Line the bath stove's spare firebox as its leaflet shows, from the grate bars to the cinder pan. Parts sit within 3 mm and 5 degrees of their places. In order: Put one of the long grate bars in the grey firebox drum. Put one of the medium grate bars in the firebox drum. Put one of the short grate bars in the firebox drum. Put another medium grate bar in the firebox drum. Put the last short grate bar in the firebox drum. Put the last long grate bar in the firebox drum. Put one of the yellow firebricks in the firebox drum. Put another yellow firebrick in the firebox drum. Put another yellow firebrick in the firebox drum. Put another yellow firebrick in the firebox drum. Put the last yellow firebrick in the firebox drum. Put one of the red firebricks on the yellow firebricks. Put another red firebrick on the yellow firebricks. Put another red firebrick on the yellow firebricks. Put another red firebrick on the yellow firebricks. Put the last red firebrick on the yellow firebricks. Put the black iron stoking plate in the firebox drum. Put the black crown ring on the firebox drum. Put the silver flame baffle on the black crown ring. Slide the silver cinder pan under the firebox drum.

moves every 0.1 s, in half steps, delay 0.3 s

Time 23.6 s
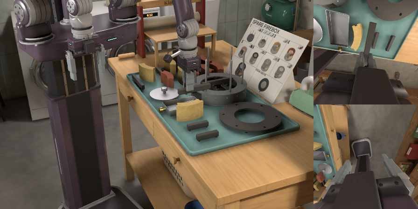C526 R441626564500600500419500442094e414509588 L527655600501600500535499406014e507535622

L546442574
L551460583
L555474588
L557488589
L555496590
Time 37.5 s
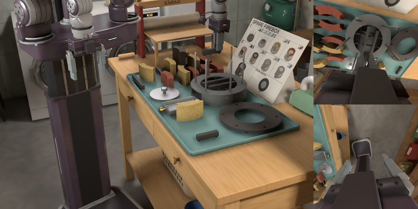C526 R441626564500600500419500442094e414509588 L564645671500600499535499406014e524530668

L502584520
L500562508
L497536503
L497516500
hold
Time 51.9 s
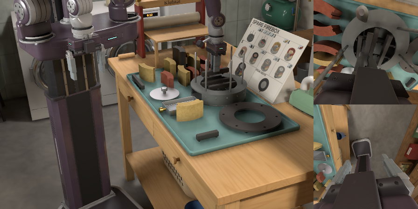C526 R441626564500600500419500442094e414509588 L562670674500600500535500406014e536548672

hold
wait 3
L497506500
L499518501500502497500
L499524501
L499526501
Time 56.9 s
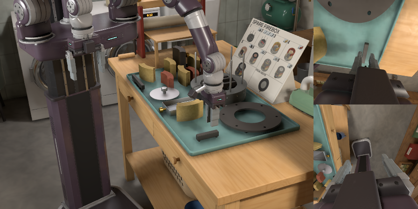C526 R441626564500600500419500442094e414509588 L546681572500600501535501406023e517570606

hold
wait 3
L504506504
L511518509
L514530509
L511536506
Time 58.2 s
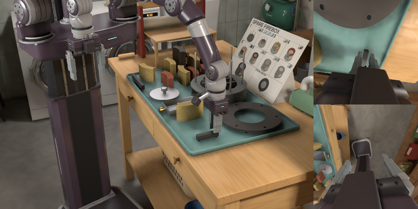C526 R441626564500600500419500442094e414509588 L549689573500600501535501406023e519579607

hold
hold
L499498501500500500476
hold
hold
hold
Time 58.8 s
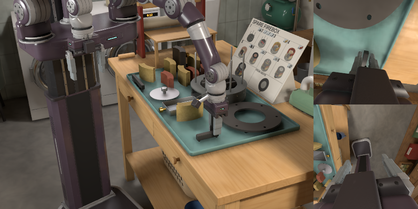C526 R441626564500600500419500442094e414509588 L549690573500600500535500406023e519580607

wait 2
L499488501
L499474501
L499454501
L499438501
L499430501
L498432504
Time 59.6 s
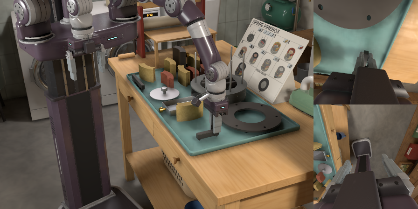C526 R441626564500600500419500442094e414509588 L549688573500600500535500406014e519578607

L498448504
L498468504
L500484503
hold
hold
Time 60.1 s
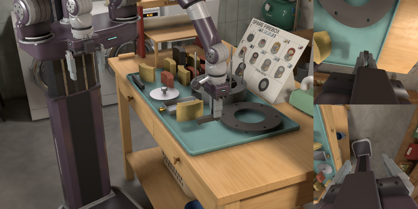C526 R441626564500600500419500442094e414509588 L549672574500600500535500406014e518563608

hold
L499482501
L498466504
L502440511
L506422524
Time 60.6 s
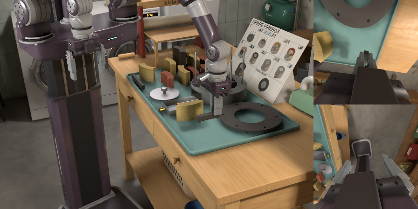C526 R441626564500600500419500442094e414509588 L549671574500600500535500406014e518562608

L512414543
L518416562
L523428576
L527442586
L529454592
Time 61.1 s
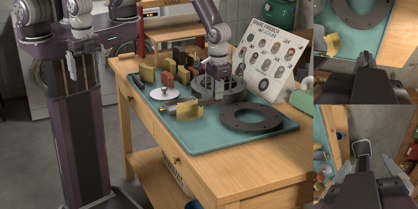C526 R441626564500600500419500442094e414509588 L551655579501600500535500406014e517548614

L532462598501500501500
L532470601
L532478601
L533482602
L532488604
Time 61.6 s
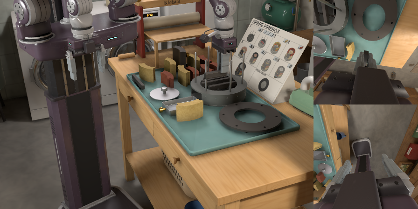C526 R441626564500600500419500442094e414509588 L559640602500600500534500406014e519533630

L532490604500500500500
L532494604
L532498604
L532506601
L524530583
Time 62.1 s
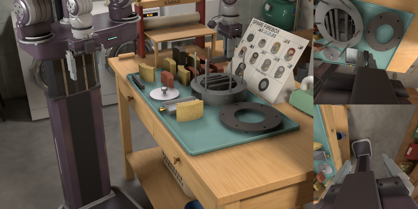C526 R441626564500600500419500442094e414509588 L569636630500600499534499406014e523530646

L517560560
L507584531
L501596510
L496598501
L494588500
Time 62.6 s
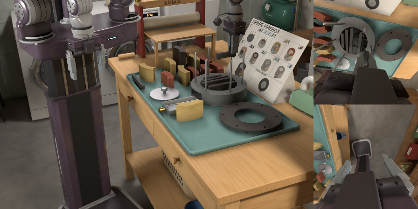C526 R441626564500600500419500442094e414509588 L577644653499600499534500406014e531536659

L494564500
L494538500
L496516501
hold
hold
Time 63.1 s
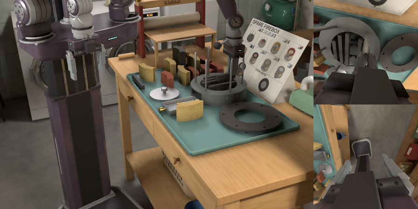C526 R442626564500600500419500442094e414509588 L578668654499600500534500406014e539553659

hold
hold
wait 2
L497508500
L496518501
L496524501
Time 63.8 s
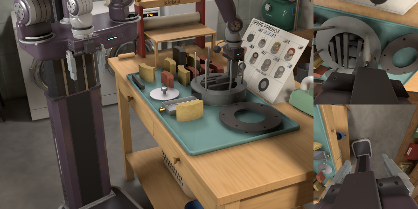C526 R441626564500600500419500442094e414509588 L578670654500600500534500406014e539555659

L499526501
L497524500
L497518500
L496508501
hold
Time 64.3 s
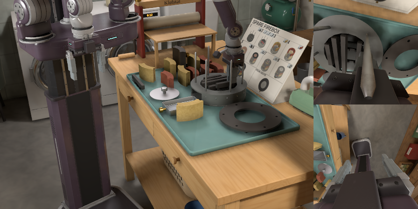C526 R441626564500600500419500442094e414509588 L578677654500600500534500406014e541560658

hold
hold
L497498500501500499514
L497498500501500499509
hold
hold
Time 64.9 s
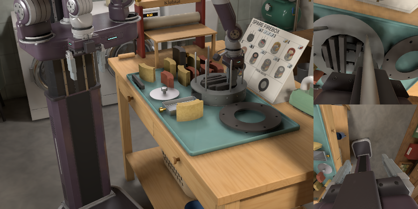C526 R441626564500600500419500442094e414509588 L578679655500600500534500406014e541563658

hold
hold
L499486501
L499468501
L497442500
L497422500
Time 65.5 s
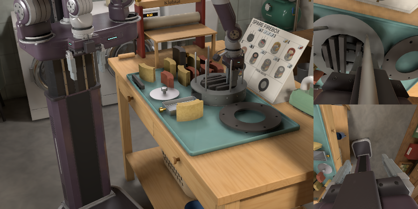C526 R441626564500600500419500442094e414509588 L578679654500600500535500406023e541563658

L497406500
L497400500
L497402500
L497412500
L496436501
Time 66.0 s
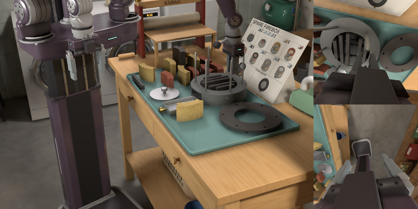C526 R441626564500600500419500442094e414509588 L578662654501600500534500406023e537549659

L499460501
L499480501
L497492500
hold
hold
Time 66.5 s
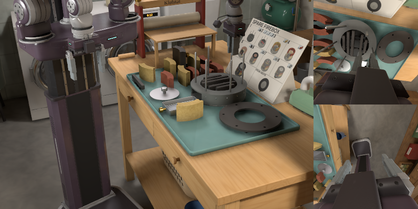C526 R441626564500600500419500442094e414509588 L578643655501600500534500406023e530535659

B500499500
B501491500
B503476501
B505461501
B507453501
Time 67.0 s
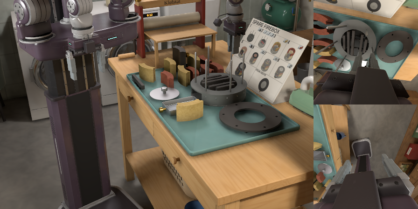C526 R441626564500600500419500442094e414509588 L577642654500600500534500406023e530535659

B507453501
B505460501
B503474501
hold
hold
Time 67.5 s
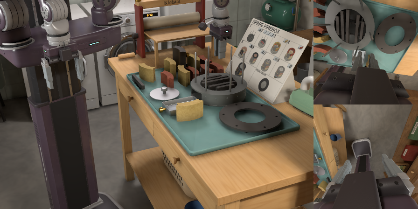C526 R424626547501600500419501442094e399509574 L560641638501600501535501406023e515534645

hold
hold
hold
hold
hold
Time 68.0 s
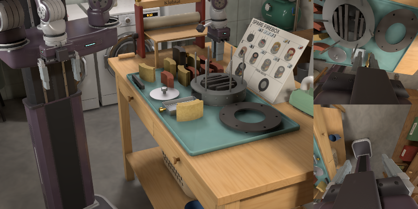C526 R424625547500600499419499441094e395509570 L559643638500600500535500406023e510535642

hold
hold
hold
L485498508500502500500
L471496518500506500500
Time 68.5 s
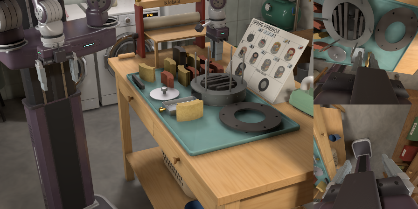C526 R422626546500600500419500441094e395509570 L558642637500600500535500406023e510535641

L451494536500512500500
L433496552500518500500
L422498562500524500500
L416498568500528500500
L414496569500534500500
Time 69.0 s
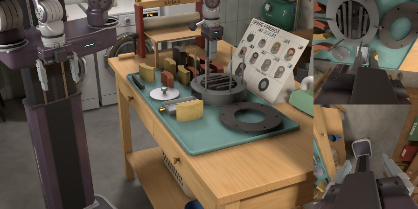C526 R422626546500600500419500441094e395509570 L551642643500600500528500404023e508532644

L413496567501538501500
L413498567501540501500
L414498569501542501500
L414498569501542501500
L413498568501544501500
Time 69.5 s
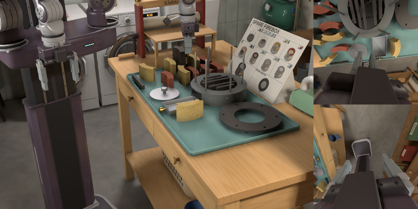C526 R422626546500600500419500441094e395509570 L528642661501600500498500400023e498524655

L413502567501546501500
L414506569501546501500
L414512569501546501500
L414518566503546500500
L416528565503544500500
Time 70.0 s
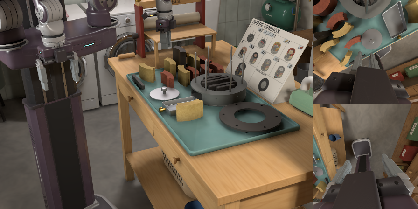C526 R422626546500600500419500441094e395509570 L506643680501600499457499410023e487520668

L419538562503542503500
L425550560503540503500
L430562554503538500500
L441576545501536499500e477570582
Re501500499 L457584536500532500500e477582567
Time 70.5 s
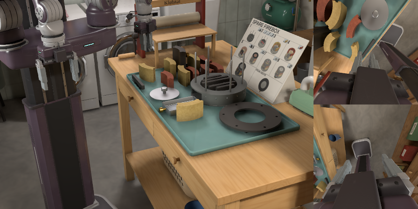C526 R422626546500600500419500441094e395509570 L484651698500600499424500435023e476525685

L472584528503526500500e483586547
Re500502500 L482582516503522500500e495584537
L491562505503514500500
L497540500503508500500
L500518500
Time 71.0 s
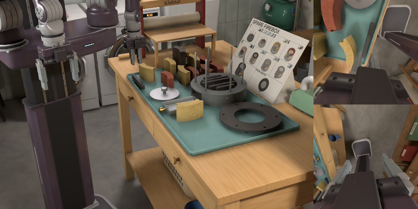C526 R422626547500600500419500441094e395509570 L471673708500600499408500460023e470544705

hold
hold
hold
hold
hold
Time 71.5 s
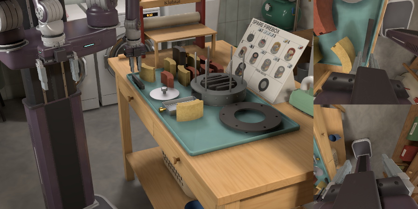C526 R422626546500600500419500441094e395509570 L471681709500600500406500465023e470554709

L500500497
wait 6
L502498487
L509500474
L515508460
L517520450
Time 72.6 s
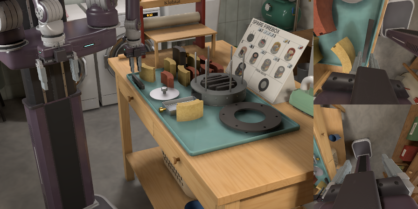C526 R422626546500600500419500441094e395509570 L471681708500600500406500465023e471555709

L512530462
L505534485
L499530496
L497522497
L499510499
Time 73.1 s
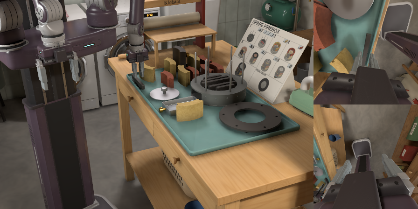C526 R422626546500600500419500441094e395509570 L475685699500600500406500465023e478559706

hold
L499498499
hold
L499498499500498500476
hold
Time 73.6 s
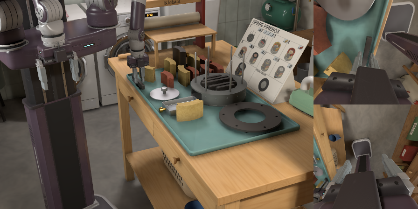C526 R422626546500600500419500441094e395509570 L475691699500600500406500465023e479565707

hold
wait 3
L499490499
L499478499
L499456501
L497438500
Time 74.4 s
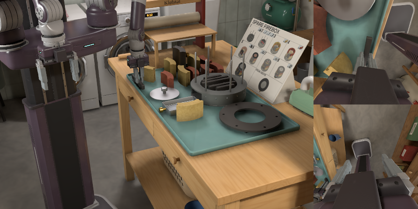C526 R422626546500600500419500441094e395509570 L475691699500600500407500464015e479565707

L500432497500496500500
L503438497500492500500
L503454497500492500500
L501472499
L500486497500498500500
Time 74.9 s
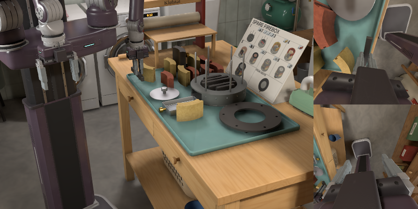C526 R422626546500600500419500441094e395509570 L475679699500600500407500463015e477552704

hold
hold
hold
L499482499500498500500
L501464499500494500500
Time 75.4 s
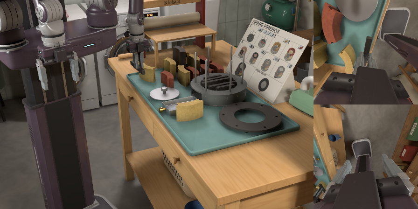C526 R422626546500600500419500441094e395509570 L475672698500600500409500459015e476546701

L509440495501488499500
L519420491500482500500
Re501500501 L536410486500474500500e509418444
L555414480501468501500e518426436
Re501498499 L571428474500464500500e523440433
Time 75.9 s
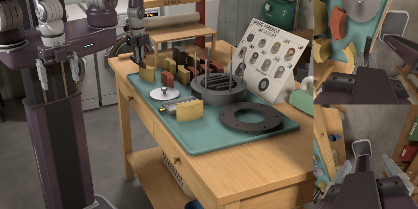C526 R422626547500600499419500441094e395509570 L477663698501600500412501453015e475538698

L582440469500460500500
L591452467499456499500
L597460467500454497500
L600470464500454497500
L601478463499454499500
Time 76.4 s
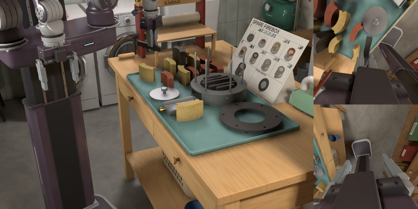C526 R422626546500600500419500441094e395509569 L495643691499600501433500426015e480520680

L601484463499452499500
L602488465500452497500
L602492464500454497500
L602496464499454499500
L602498464499456499500
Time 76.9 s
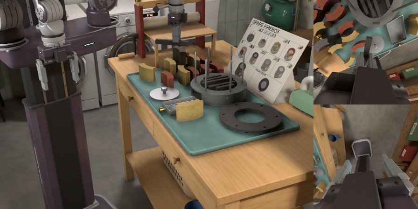C526 R422626546500600500419500441094e395509569 L523637682499600501472501404015e490519668

L602502464500458497500
L602506464500462497500
L600512464500466497500
L594528467500470497500
L582546472500476497500
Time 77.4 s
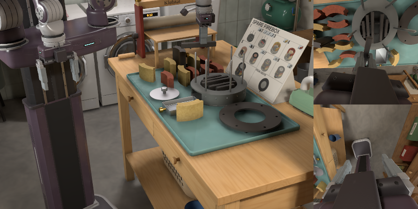C526 R422626546500600500419500441094e395509569 L551637672499600500513501401015e504527662

L549572483500486497500
L516594494
L497598500
L493588501
L496566501
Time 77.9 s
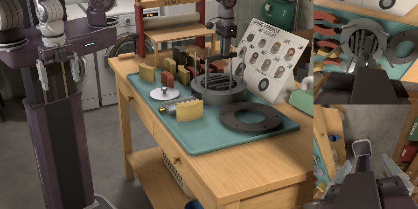C526 R423626546500600500419500441094e395509569 L571651665500600501534501406015e518547657

L497540500
L497516500
hold
hold
hold
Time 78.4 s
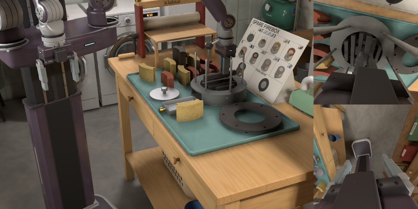C526 R422626546500600500419500441094e395509569 L571670665500600501534500406015e523563658

hold
L496494501
L494494503
hold
hold
hold
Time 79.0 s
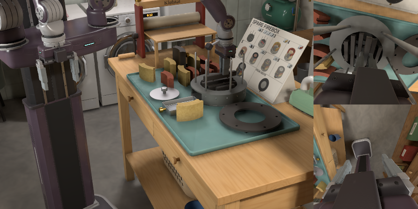C526 R422626546500600500419500441094e395509569 L571670665500600501534500406015e523563658

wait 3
L499506499499498501500
L499516499
L499524499
L499524499
L496522498
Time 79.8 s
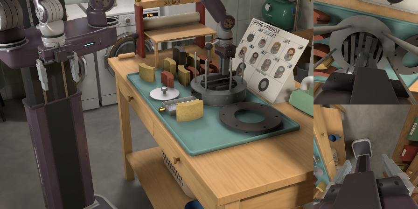C526 R422626546500600500419500441094e395509569 L571671665500600500534500406015e523564658

L494516500
L496508501
hold
hold
hold
